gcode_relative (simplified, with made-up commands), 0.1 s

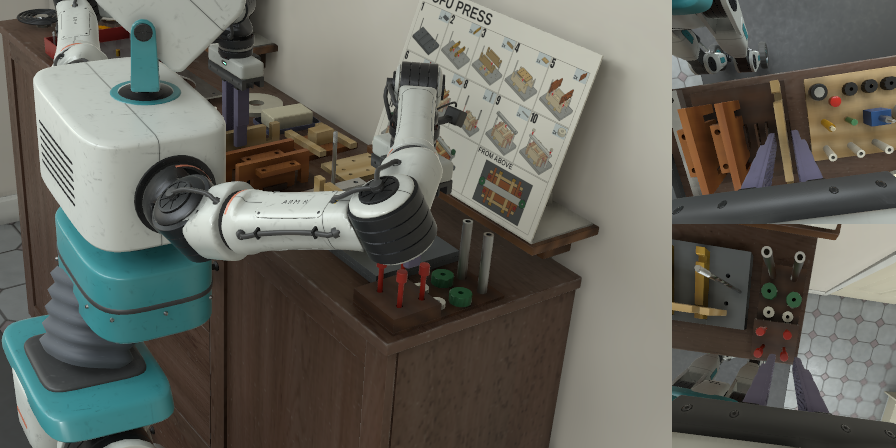R 361 -268 122, 0 0 -100, 9 -100 0, 30. L 368 349 58, 0 0 -100, -10 100 0, 27. Base. Camera -438 -1458 913, 44 77 -46, 88 -48 5

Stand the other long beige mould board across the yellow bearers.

T2 G91 G1 X0.0 Y0.0 Z0.0 A0.0 B0.0 C0.0 S0.1
